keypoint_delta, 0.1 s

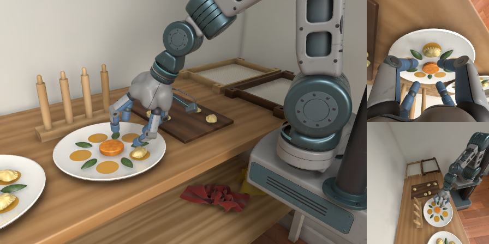R -114 358 669, -46 88 10, -76 -33 -55, 67, tips 0 -44 157, 43 0 157, 0 42 157, -41 0 157. Base. Camera 435, 2 45 89, 100 -4 0

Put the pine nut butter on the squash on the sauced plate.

R501480536499499500502502509t500500501i499500500m500499500r500500501 B500500500
